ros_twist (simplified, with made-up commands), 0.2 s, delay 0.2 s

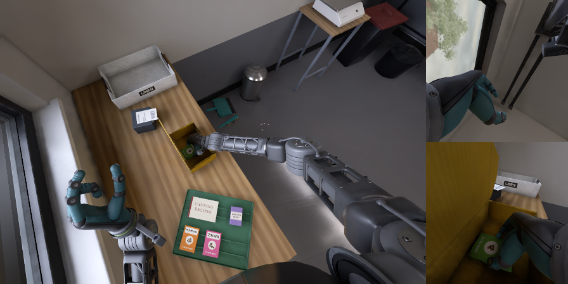R 549 -26 30, -9 41 -91, 98 21 -1, 33, tips 15 13 124, 15 79 125, 6 45 64, -10 42 58. L 346 147 595, 71 -46 54, 12 -67 -73, 25, tips 15 -19 124, 16 -75 126, 6 -44 74, -10 -40 66. Base. Head -22 68. Camera 213 -21 896, 35 -14 -93, -37 -93 0

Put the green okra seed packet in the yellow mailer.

right_twist: {linear: {x: 0.003, y: 0.001, z: -0.004}, angular: {x: 0.00, y: 0.00, z: 0.00}}
right_gripper: {position: 0.038}
right_thumb: {thumb_x: 0.000, thumb_y: -0.069, thumb_z: 0.009}
right_index: {index_x: -0.002, index_y: 0.072, index_z: 0.009}
right_middle: {middle_x: 0.000, middle_y: -0.005, middle_z: 0.035}
right_ring: {ring_x: 0.000, ring_y: -0.009, ring_z: 0.029}
left_twist: {linear: {x: 0.000, y: 0.000, z: 0.000}, angular: {x: 0.00, y: 0.00, z: 0.00}}
left_gripper: {position: 0.024}
left_thumb: {thumb_x: 0.000, thumb_y: 0.000, thumb_z: 0.000}
left_index: {index_x: 0.000, index_y: 0.000, index_z: 0.000}
left_middle: {middle_x: 0.000, middle_y: 0.000, middle_z: 0.000}
left_ring: {ring_x: 0.000, ring_y: 0.000, ring_z: 0.000}
cmd_vel: {linear: {x: 0.000, y: 0.000}, angular: {z: 0.00}}
head: {pan: 0.00, tilt: 0.00}
